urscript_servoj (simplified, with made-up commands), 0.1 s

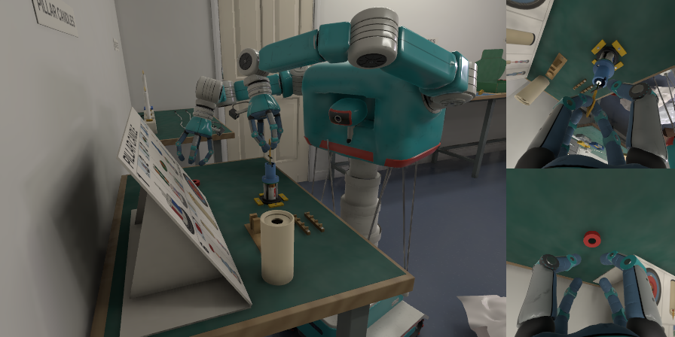R joints 74 47 -55 93 65 -84 -2, 588 -184 82, 39 7 -92, 46 85 26, 42, tips 0 -27 123, 28 0 123, 0 28 123, -28 0 123. L joints 115 22 -91 76 -77 100 -34, 477 52 154, 10 40 -91, -27 -87 -42, 53, tips 0 39 123, 5 0 122, 0 -27 123, -6 0 122. Torso joints 344. Camera 941 646 366, -54 -77 -34, -82 58 -3
right: servoj([1.2841, 0.8217, -0.9632, 1.6259, 1.1316, -1.4609, -0.0293])
right: rq_move(170)
right: set_thumb([0.000, -0.027, 0.123])
right: set_index([0.028, 0.000, 0.123])
right: set_middle([0.000, 0.028, 0.123])
right: set_ring([-0.028, 0.000, 0.123])
left: servoj([2.0048, 0.3805, -1.5894, 1.3293, -1.3501, 1.7503, -0.5902])
left: rq_move(148)
left: set_thumb([0.000, 0.039, 0.123])
left: set_index([0.005, 0.000, 0.122])
left: set_middle([0.000, -0.027, 0.123])
left: set_ring([-0.006, 0.000, 0.122])
set_torso([0.344])

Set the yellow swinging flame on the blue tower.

right: servoj([1.2838, 0.8224, -0.9630, 1.6270, 1.1317, -1.4608, -0.0290])
right: set_index([0.027, 0.000, 0.123])
left: servoj([1.9879, 0.3746, -1.5972, 1.3391, -1.3613, 1.7336, -0.5780])
left: set_index([-0.016, 0.000, 0.106])
left: set_ring([0.016, 0.000, 0.106])
